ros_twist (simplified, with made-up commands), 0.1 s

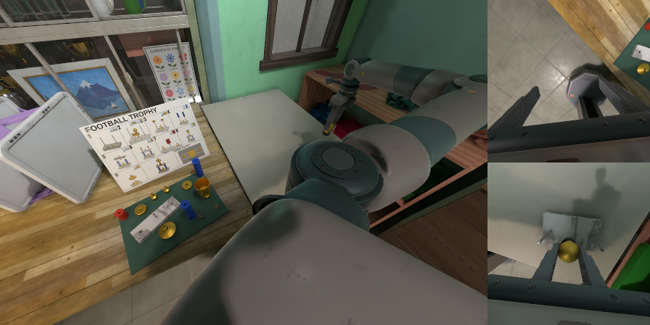R 123 -844 218, 0 1 -100, -29 -96 -1, 41. L 410 364 396, 0 0 -100, 37 -93 0, 128. Base. Head -55 50. Camera 96 -65 713, 37 -53 -76, -82 -57 0

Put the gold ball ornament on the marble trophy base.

right_twist: {linear: {x: 0.001, y: -0.003, z: -0.235}, angular: {x: 0.00, y: 0.00, z: 0.00}}
right_gripper: {position: 0.031}
left_twist: {linear: {x: 0.000, y: 0.000, z: 0.000}, angular: {x: 0.00, y: 0.00, z: 0.00}}
left_gripper: {position: 0.128}
cmd_vel: {linear: {x: 0.000, y: 0.000}, angular: {z: 0.00}}
head: {pan: 0.00, tilt: 0.00}
